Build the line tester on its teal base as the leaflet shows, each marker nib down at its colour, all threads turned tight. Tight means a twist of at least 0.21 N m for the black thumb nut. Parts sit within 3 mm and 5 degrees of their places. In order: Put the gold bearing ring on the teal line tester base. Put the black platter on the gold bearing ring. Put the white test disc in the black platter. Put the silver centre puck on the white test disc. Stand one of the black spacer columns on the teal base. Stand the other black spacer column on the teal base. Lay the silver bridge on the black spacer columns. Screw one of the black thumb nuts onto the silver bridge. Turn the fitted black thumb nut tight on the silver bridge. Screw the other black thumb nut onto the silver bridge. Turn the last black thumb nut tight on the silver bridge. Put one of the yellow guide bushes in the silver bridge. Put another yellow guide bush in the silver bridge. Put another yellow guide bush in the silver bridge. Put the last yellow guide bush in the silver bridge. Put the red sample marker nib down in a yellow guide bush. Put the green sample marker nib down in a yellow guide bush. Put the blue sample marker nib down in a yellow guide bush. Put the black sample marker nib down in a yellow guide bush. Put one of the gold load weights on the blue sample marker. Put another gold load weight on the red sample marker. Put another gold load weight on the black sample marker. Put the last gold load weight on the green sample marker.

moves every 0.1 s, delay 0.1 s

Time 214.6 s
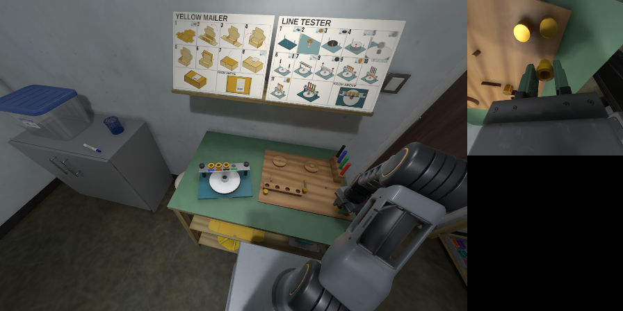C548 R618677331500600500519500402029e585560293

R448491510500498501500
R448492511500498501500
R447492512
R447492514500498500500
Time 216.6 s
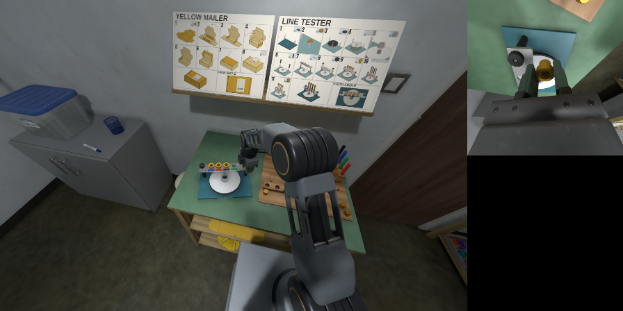C548 R515658374501600500532500405029e533559306

R464498527500498501500
R473505521
R485509512
R494510505
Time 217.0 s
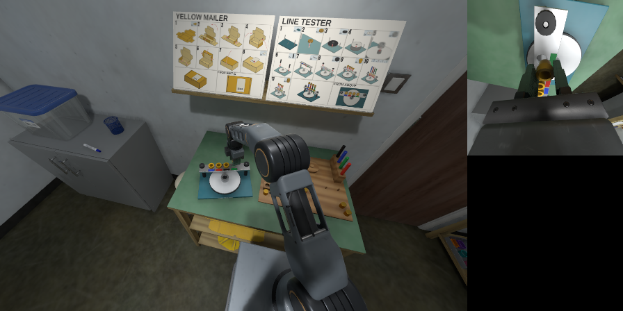C548 R501658384500600500534500406029e526569312

R499506501
hold
hold
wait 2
R500502500
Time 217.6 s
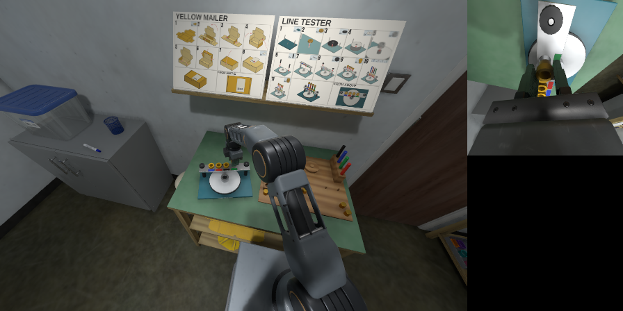C548 R500660385500600500534500406029e525572314

R500505500
R500507500
R500507500
R500506500
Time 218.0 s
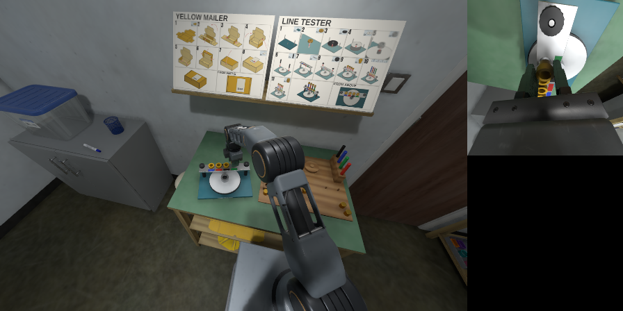C548 R500662385500600500534500406029e525572314

R500504500
R500503500
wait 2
R500503500500508500500
R500503500500518500500
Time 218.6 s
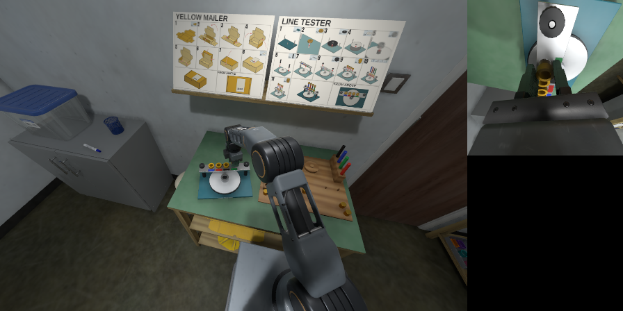C548 R500663385500600500534500406029e525573315

R500503500500529499500
R500502500499535499500
R500500500500532500500
R500499500500524500500
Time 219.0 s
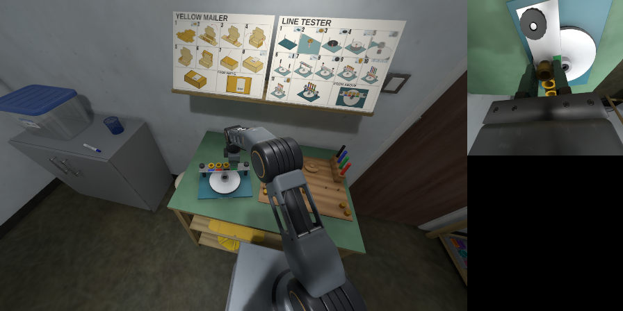C548 R500664385501600500497500400029e525574315

R500499500500513500500
hold
hold
R500502500
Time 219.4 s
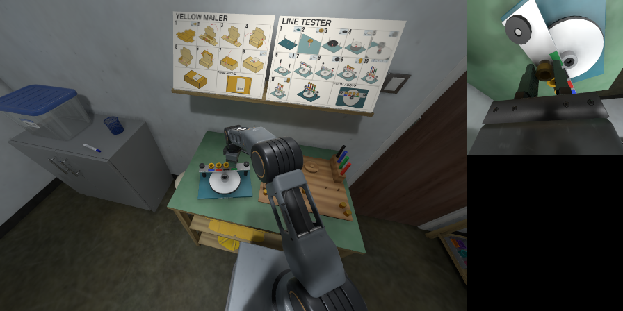C548 R500664385500600500475500403029e525574315

R500504500
R500506500
R500507500
R500507500
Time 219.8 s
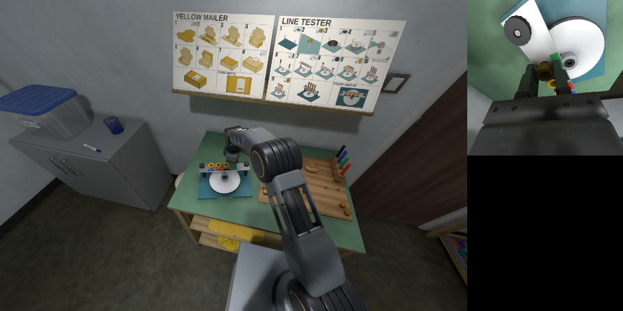C548 R500665385500600500476500403029e525574315

R500505500
hold
hold
R500500500500500500512
